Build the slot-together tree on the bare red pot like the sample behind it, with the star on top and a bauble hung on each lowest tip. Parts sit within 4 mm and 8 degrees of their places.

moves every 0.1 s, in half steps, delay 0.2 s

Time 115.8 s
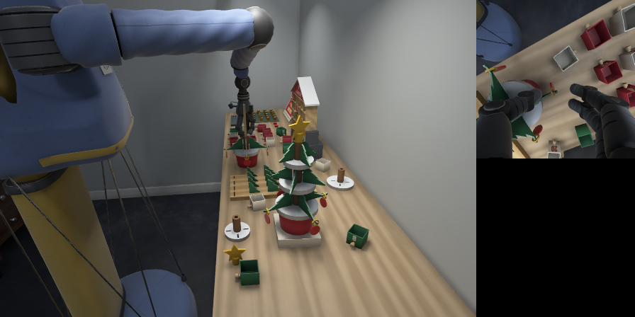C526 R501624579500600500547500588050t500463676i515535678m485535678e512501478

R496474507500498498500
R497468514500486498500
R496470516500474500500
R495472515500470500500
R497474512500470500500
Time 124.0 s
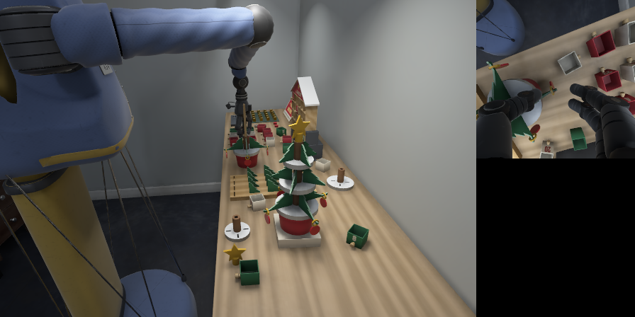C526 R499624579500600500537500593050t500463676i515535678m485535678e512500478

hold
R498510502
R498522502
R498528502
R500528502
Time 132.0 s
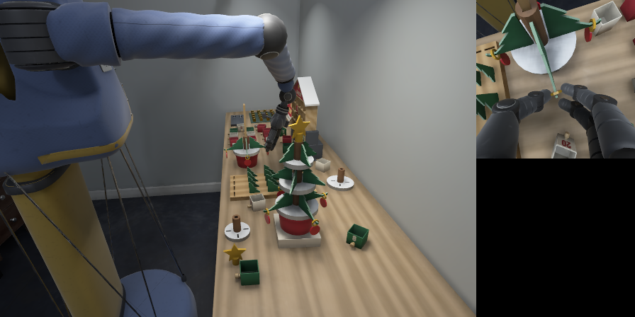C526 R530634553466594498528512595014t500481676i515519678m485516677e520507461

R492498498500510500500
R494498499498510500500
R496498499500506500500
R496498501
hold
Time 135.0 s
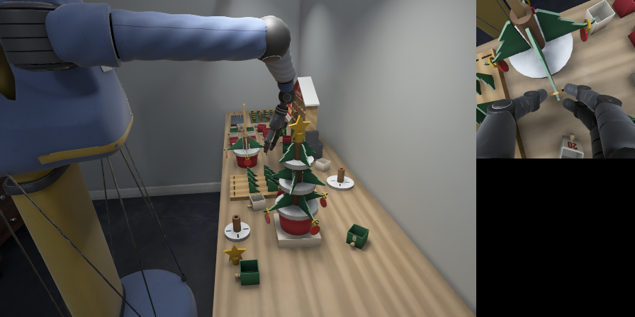C526 R528634553466594501535512593029t500473677i515525678m485525678e521509457

R500454502
R500460498498500500500
R509462488495498493500
R519464480495496485500
R524472477495494485500e503462497
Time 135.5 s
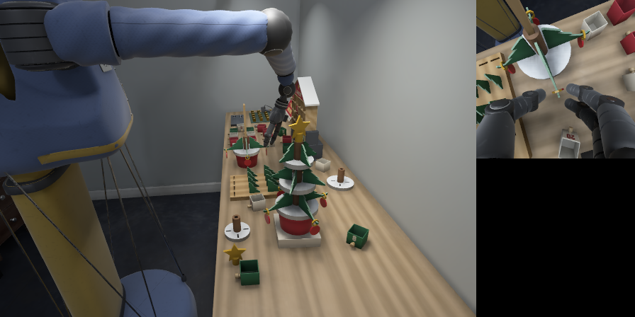C526 R529624552467594500535512593036t500470677i515529678m485528678e522502454

R524478475497494485500e501466496
R535484461496492481500
R554484444496490474500
R564492426494488472500
R571492420494488470500e508464455
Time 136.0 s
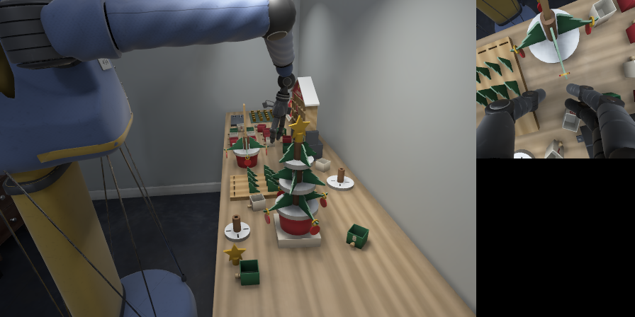C526 R539619543484599496531509595036t500470677i515529678m485529678e524491448

R566494427496490472500e506466454
R553496438497492477500
R547496447498492481500
R544500450498492481500
R555502439497490477500e505488460
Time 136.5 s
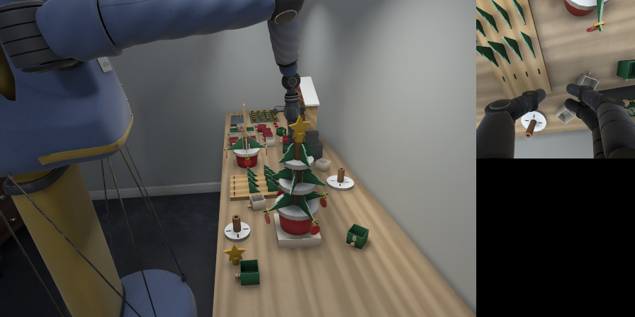C526 R557618524508599492523505597036t500470677i515529678m485529678e526483434

R566502427497488475500e504484446
R569504419500488473500e506496436
R569508419500488473500e509526422
R557508439499490477500e507534432
R541510454500494482500e504526454
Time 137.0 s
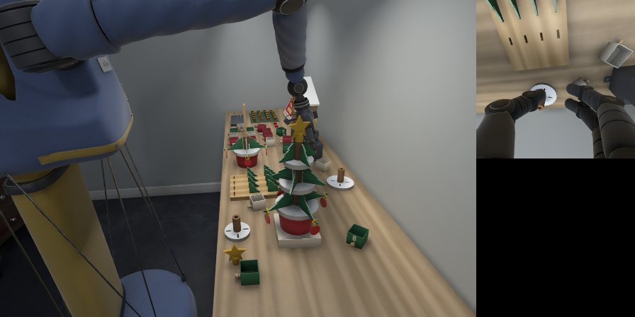C526 R576619504530595494514502599036t500470677i515529678m485529678e528481417

R531512470501496486500e502514474
R526514477501494488500
R525518481500496490500
R522522484499498494500
R518524492
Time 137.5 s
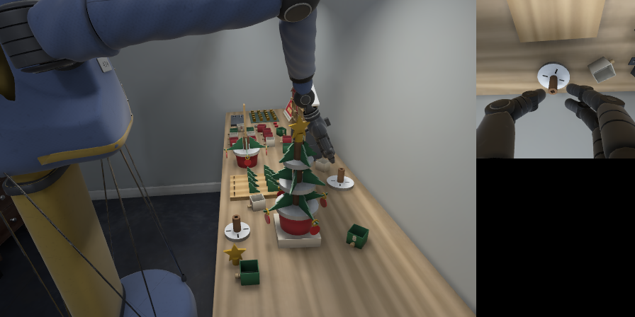C526 R587623494544590496508500600036t500470677i515529678m485529678e529485409

R513524499
R504514501
R498502502
hold
hold
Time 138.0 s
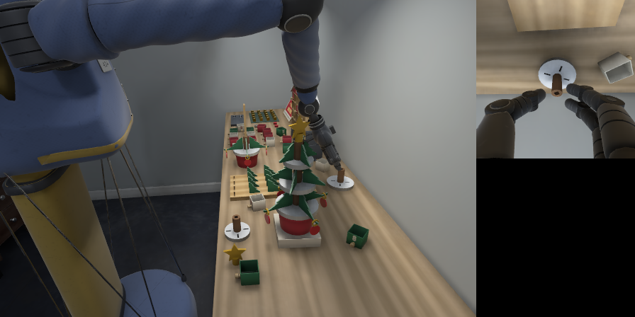C526 R591629492545589496507500600036t500470677i515529678m485529678e529489409

hold
R506510501
R514524503
R518534502e502554500
R518538500e500568490
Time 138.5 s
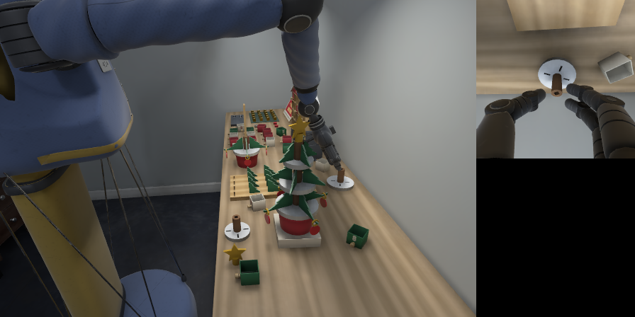C526 R592631492545589496507500600036t500470677i515529678m485529678e529492410

R517530498e502554492
R511518498
R504508501
hold
hold
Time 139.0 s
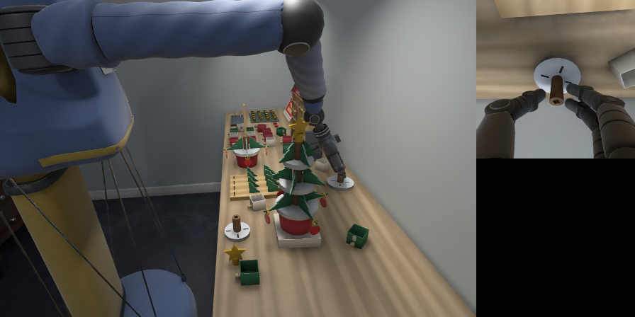C526 R597639492545589496507500600036t500470677i515529678m485529678e529502408

R498496502
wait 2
Rt500506500i500495500m500496500
hold
Rt500506500i500495500m500496500
Rt500506500i500495500m500496501
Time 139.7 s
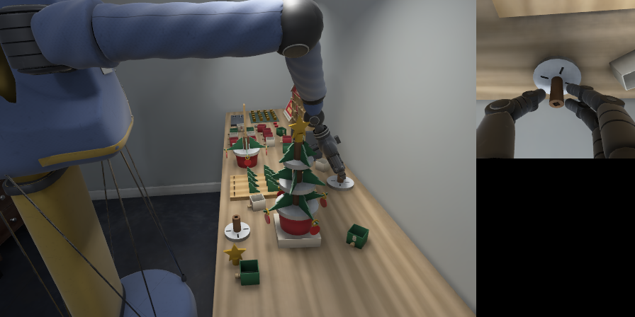C526 R597640492545589497507500600031t500473677i515527678m485527678e529502408

Rt500506500i500495500m500496500
Rt500506500i500495500m500495500
Rt500503500i500495500m500494500
Rt500502499i500499500m500499500
Rt500510496i500493498m500494498
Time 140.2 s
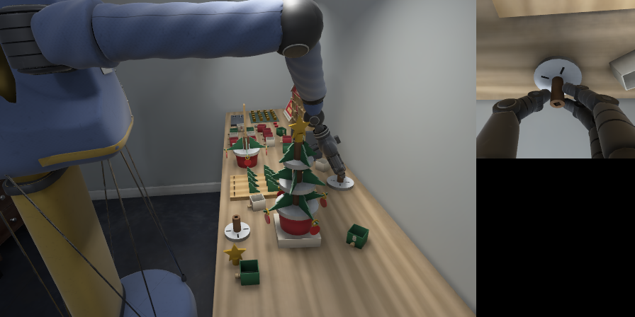C526 R597640492545589497507500600018t500480678i515521679m485521679e529502408

Rt500518492i500488495m500489495
Rt500523489i500483493m500484493
Rt500521490
R498486502m500484494
R498464502t500521491i500483494
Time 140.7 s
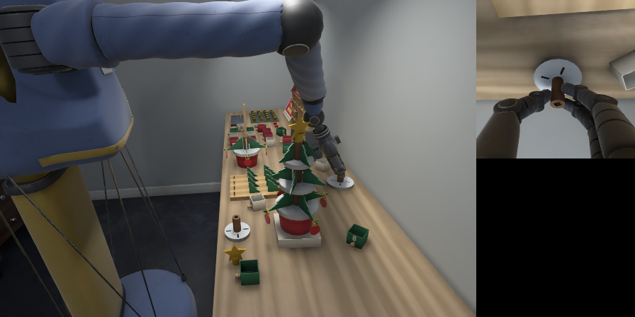C526 R597640492545589497507500600015t500483676i515519678m485520678e529502408

R498446502
R496438501e499464496
R495442503
R492454506500498500500
R485456513500492500500
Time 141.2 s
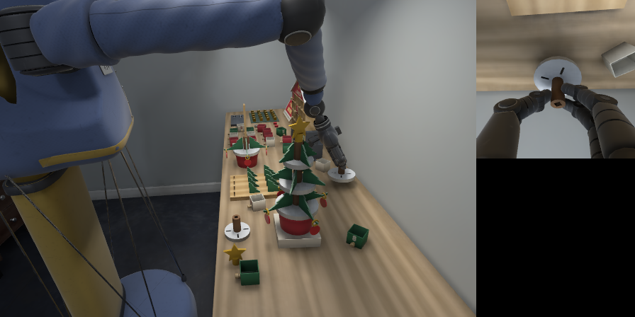C526 R597627492546589497507500600014t500483676i515519678m485520678e529493406

R470446526500484500500
R462438534500480500500
R462446532500480500500e497466495
R462452530500480500500e497468497
R465456529500482500500e497474497
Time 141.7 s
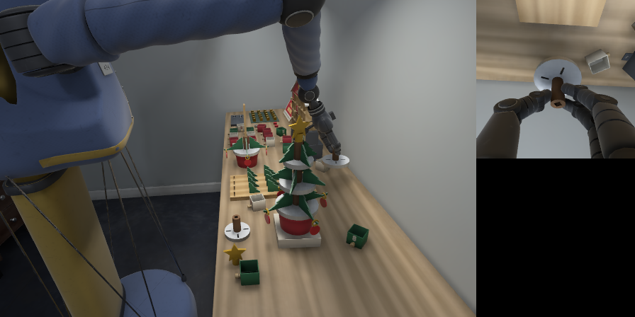C526 R589614498546589503493500600014t500483676i515519678m485520678e528484403

R460452534500480502500e495472495
R447438545500474502500e493460494
R432426555500470500500
R427420559500468500500
R430424558500468500500
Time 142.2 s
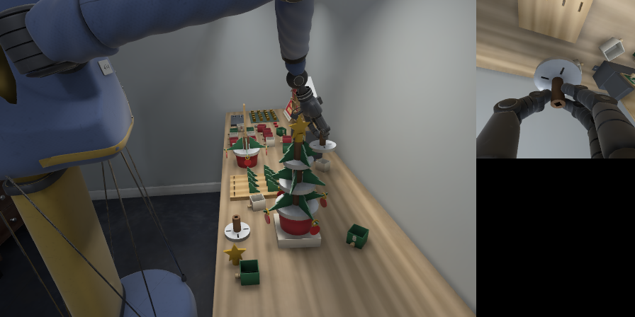C526 R576599509544589513471500596014t500483676i515519678m485520678e526473402

R437434553500472500500e491462504
R447446545500476502500e492466508
R457458537500482502500
R455456537500482500500
R445448545500478500500
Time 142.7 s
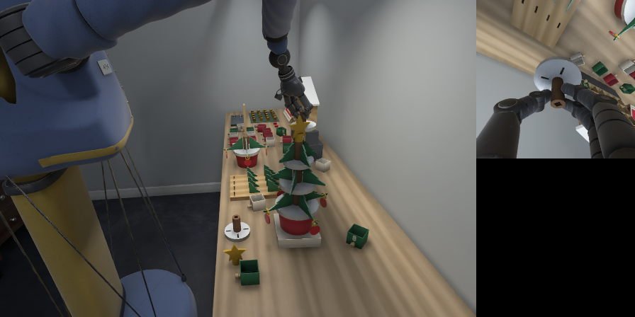C526 R561583522539589523449500586014t500483676i515519678m485520678e523462403

R435438553500474500500e490466510
R425432559500470500500e487460511
R424436557500468502500e489468512
R430444554500472502500e493478513
R443456545500476500500e493482513
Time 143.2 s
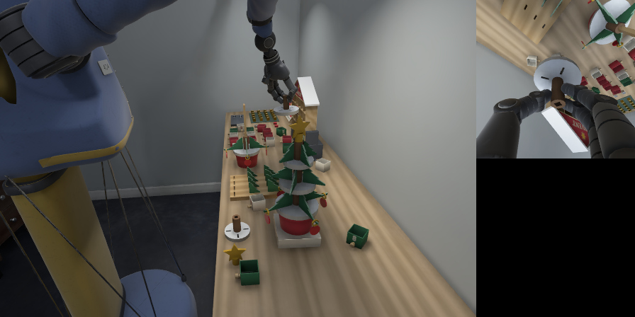C526 R542567536532589532428501570014t500483676i515519678m485520678e520451407

R456470531500482500500e496488507
R459476528502484500500e497494505
R452474532502482502500e496492509
R447474533500482502500
R453480528500488500500
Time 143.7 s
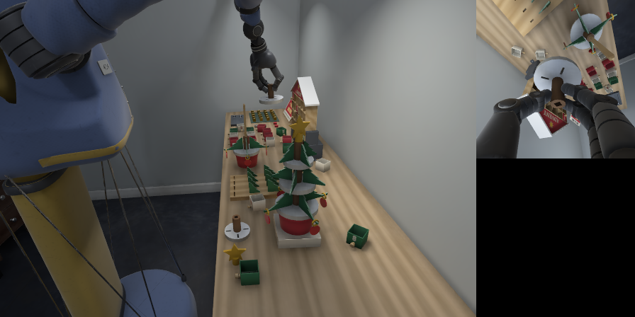C526 R529559545525589538417500555014t500483676i515519678m485520678e518446411

R460490522500492500500
R468498515
R475502509
hold
Rt500520491i500482492
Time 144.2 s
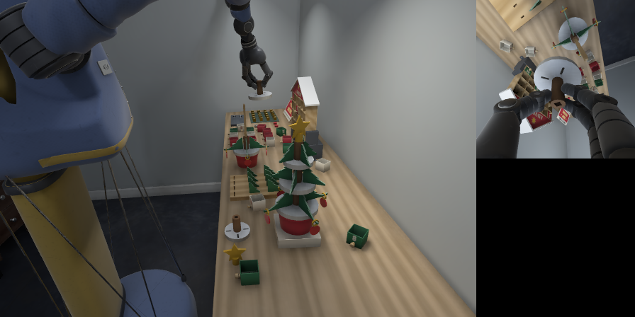C526 R519557550523589539413500549014t500483676i515519678m485520678e517445415

hold
hold
hold
hold
R475500503500502500500
R450502503498502502500e498496516
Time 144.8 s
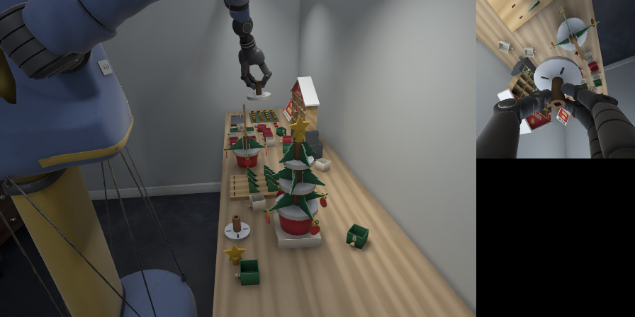C526 R519557550522589540413500549014t500483676i515519678m485520678e517445415

R436502504497502503500e495490523
R434502504497502503500e495490523
R442506501498502502500
R461510501498502502500
R479516501
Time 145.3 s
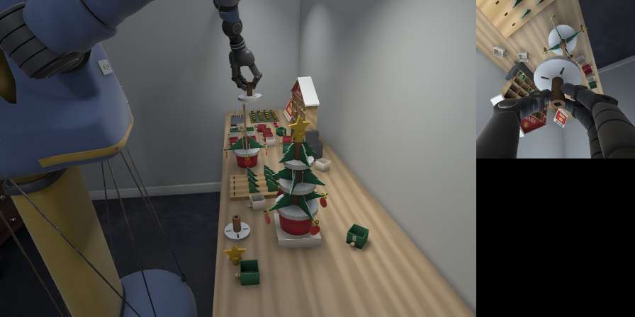C526 R506558551521590538414499551014t500483676i515519678m485520678e516442422

R492518500
R496520501
R496520501
R497522503
R497526503
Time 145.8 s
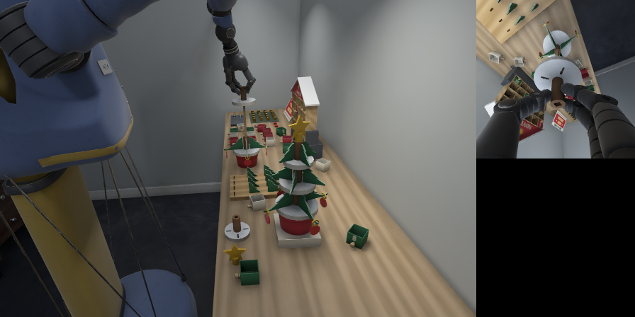C526 R502563550521591537414499552014t500483676i515519678m485520678e517445424

R498546502e512532509
R498570502e515546514
R498590502e521564517
R498600502e523576517
R498598500e521576515
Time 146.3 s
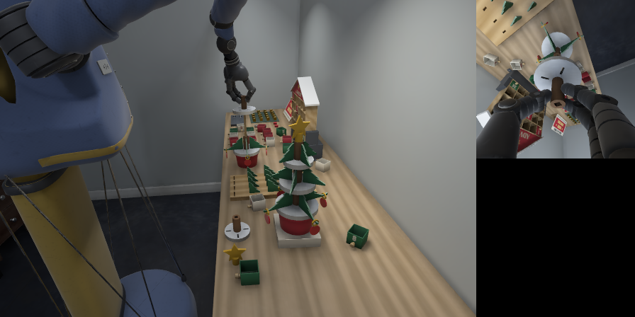C526 R502577551521591537414499552014t500483676i515519678m485520678e521456428

R496592501e517572514
R496568501
R496542499
R496518499
hold
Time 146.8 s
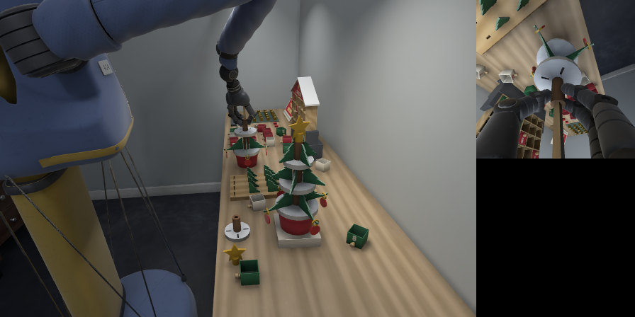C526 R502601551521591537414499552014t500483676i515519678m485520678e524472432

hold
R498498502t500515494i500487495m500488496
Rt500505499i500495499m500496499
Rt500499500i500501500m500501500
R498494500t500498500i500502500m500502500
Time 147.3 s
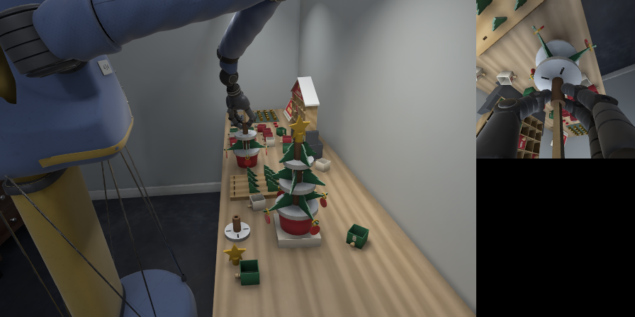C526 R502603550521591537414499552015t500482676i515520678m485520678e525472432

R493480494t500497500i500503500m500503500
R489462487t500496500i500504500m500504500
R486446482t500490500i500507500m500508500e496462474
R484438480m500508499e492454474
R486450482m500503500e493462478
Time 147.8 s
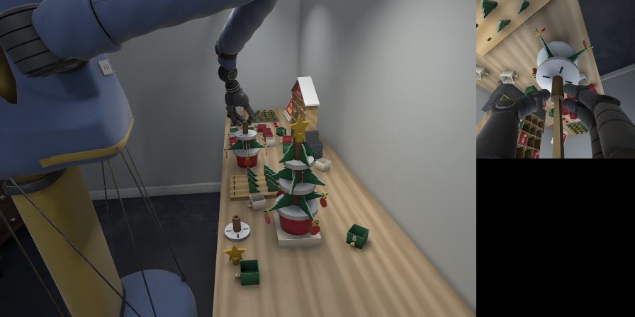C526 R500596548521590537414499552027t500476677i515525678m485526678e524467429

R489466487m500499500
R495482497
hold
hold
hold
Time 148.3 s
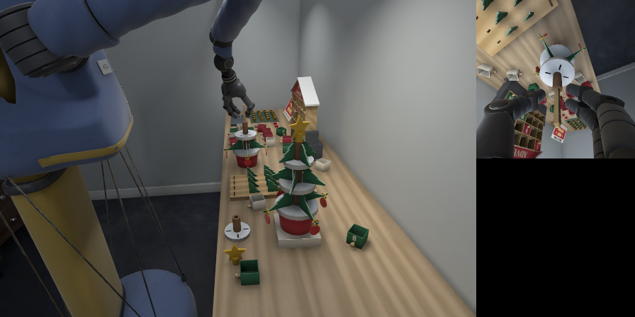C526 R499588544521590537414499552036t500470677i515528678m485529678e522460426

hold
R493484494t500509500i500492500m500492500
R489472487t500503500i500498500m500498500
R490472479500492500500t500509497i500493498m500493498
R497480475498482500500t500506500i500495500m500495500
R503488470498474502500t500504500i500496500m500496500
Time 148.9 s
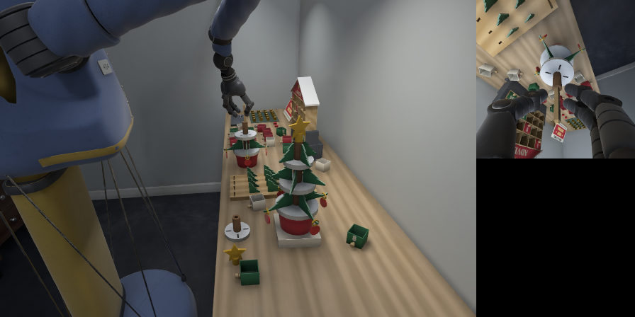C526 R497584542521590537414499551027t500475677i515525678m485525678e522458422

R503494468498470502500t500502501i500497501m500497501
R508500465496468501500i500499500m500499500e502508435
R511506461496464499500t500509497i500494498m500494498e501510433
R520520449496452499500t500501500i500498500m500497500e502522418
R527532434494442501500t500504499i500496499m500496499e501530412
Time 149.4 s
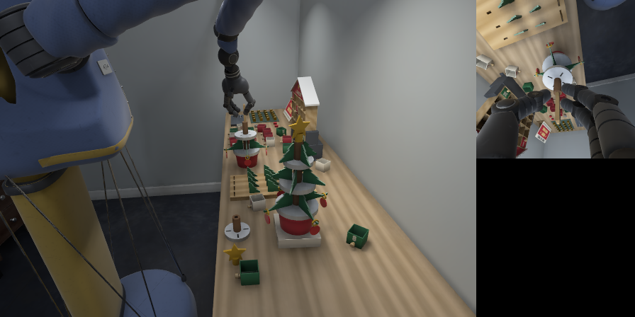C526 R499583533510592539403499526017t500480676i515520678m485520678e523459405

R536542424494436501500t500497502i500500501m500500501e498528418
R537546426494436499500e498522438
R532542438494444499500t500497501i500501501m500501501e499514461
R526536450496454499500e499508479
R523534454497458497500
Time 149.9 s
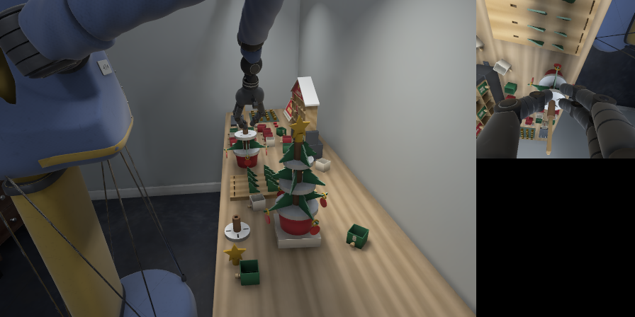C526 R507593514489593534404499472012t500482677i515517678m485517678e522464387

R523536452495458497500
R529544443495450495500
R535554434495438495500e505516503
R536560430495432495500e510536508
R533562434495434493500e513550507
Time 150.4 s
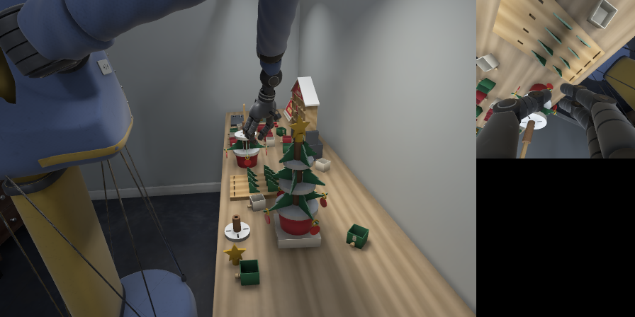C526 R515605499478595524427500432014t500481677i515517678m485517678e523466386

R528556447497442493500e512548511
R521548460497450495500e511548513
R514536472497462495500e509534514
R511532480497468495500e508520520
R511538480497464493500e509536516
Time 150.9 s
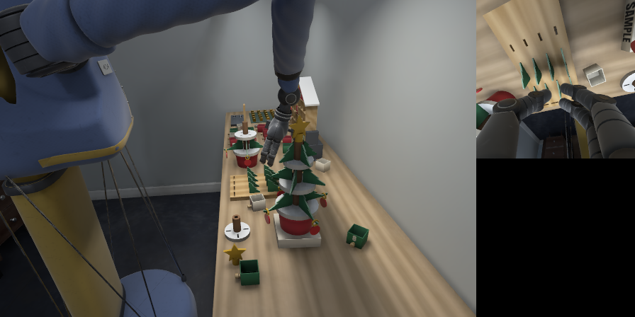C526 R524620484473596508473500404014t500481677i515517678m485517678e525477387

R514548476499462494500e508544518
R511546480499470496500e507548506
R504536491498482498500e506552499
R499538496
R498544502
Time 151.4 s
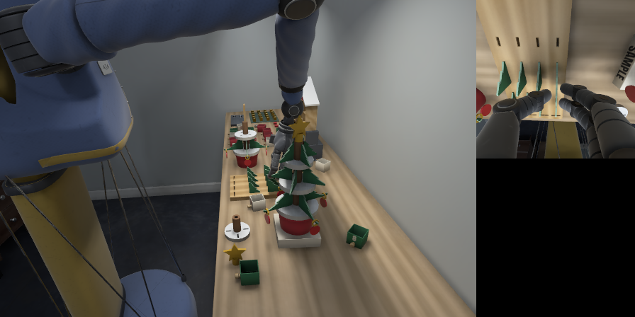C526 R528632478475597500502500400014t500481677i515517678m485517678e527488390

R498542502
R498532502
R498518502
hold
hold
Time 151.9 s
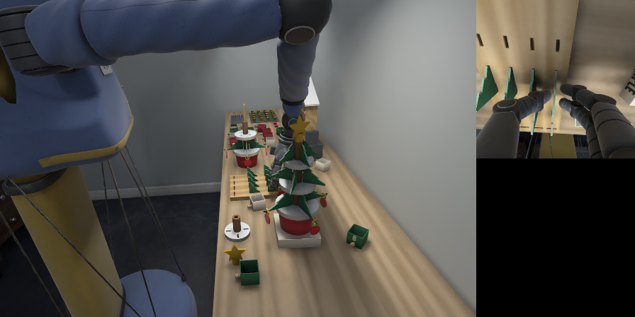C526 R527643478475597499504500400014t500481677i515517678m485517678e528495392

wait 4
Rt500505500i500495500m500495500
R495498503
Rt500505500i500495500m500495500
Rt500505500i500495500m500495500
Rt500505500i500495500m500495500
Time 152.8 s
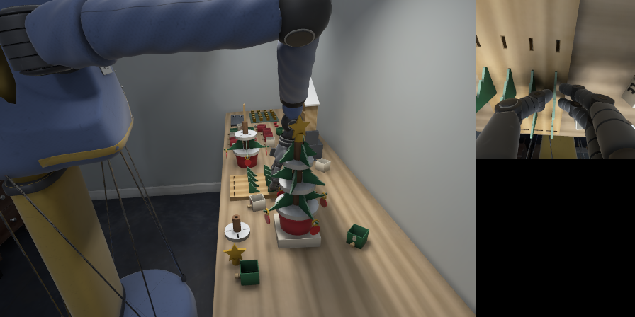C526 R527643478475597499504500400006t500485677i515514678m485513678e528495392

R498496502t500501500i500495500m500495500
R498488502t500507496i500494497m500494497
R498478502t500515492i500489494m500489494
R498466502t500522489i500485492m500485492
R498458502t500520490i500486493
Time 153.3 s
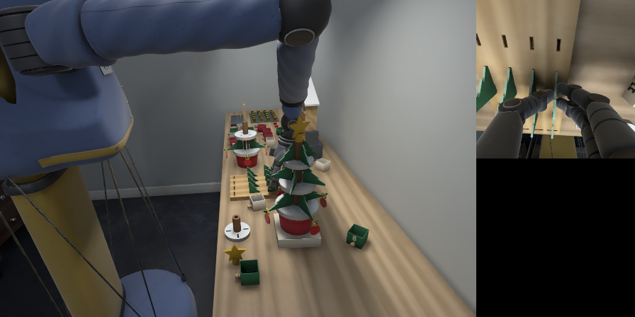C526 R527642478475597499504500400000t500487677i515510678m485510678e528494392

R498452502i500485493
R498450502
R495454503500502500500
R492460508500510502500
R487456520500526502500
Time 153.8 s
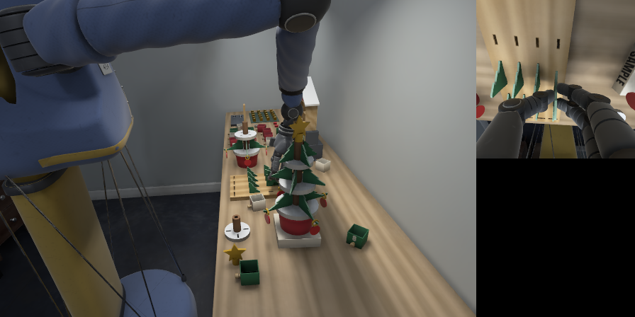C526 R527630478476597499504500400000t500489676i515509678m485509678e527487388

R479450530500542500500e494492480
R473452537498552500500
R473458539498554502500
R476468534500546502500
R479474530500540502500
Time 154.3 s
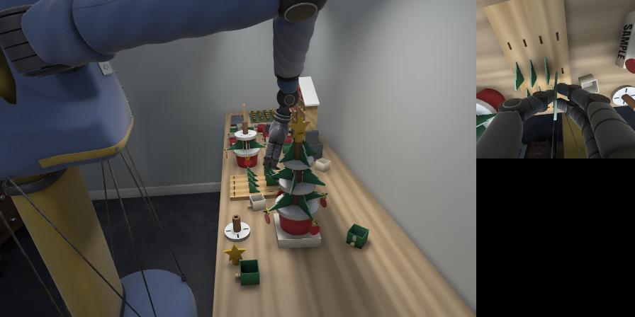C526 R523618485477597507470499405000t500489676i515509678m485509678e526485383

R476470536500546500500
R470464544500556500500
R461458553500564502500e500508498
R457456562500566502500e504504511
R456456566500566502500e505502522
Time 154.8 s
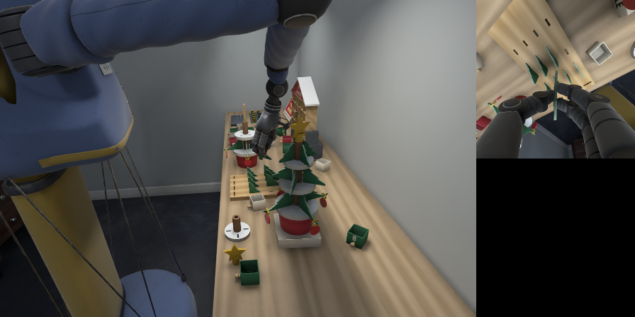C526 R516610495482597516429498429000t500489676i515509678m485509678e525487381

R455458564500564502500e506502530
R461462557502552500500e505500532
R469472546502540500500e504500528
R472474543500538502500
R469474546500540502500
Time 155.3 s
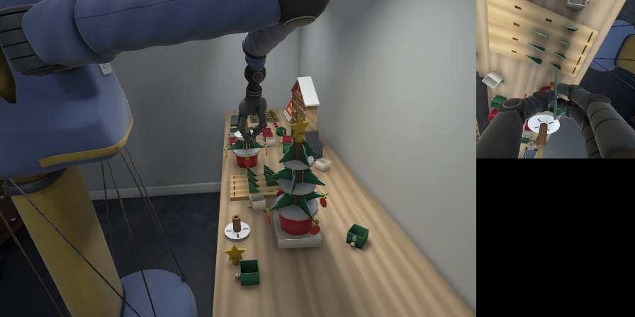C526 R505599512493597523403498478000t500489676i515509678m485509678e527486390

R464470562500550502500
R459472573502560502500
R461480571500560500500e505492589
R469490563500554500500e502492584
R479498547500542500500e500500564
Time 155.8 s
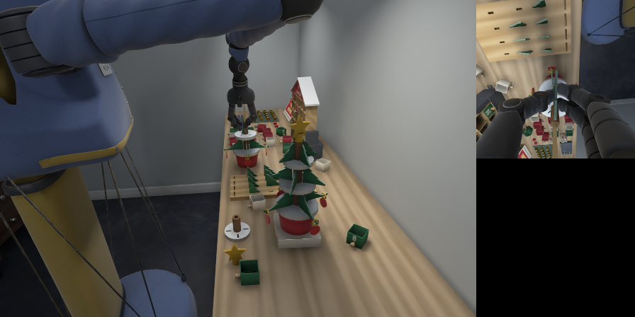C526 R497593527502597525403496524000t500489676i515509678m485509678e528484410

R487506532500532502500e497504549
R491512533502532500500e498510547
R492516537502534500500
R493520533500526500500
R497524524500516500500
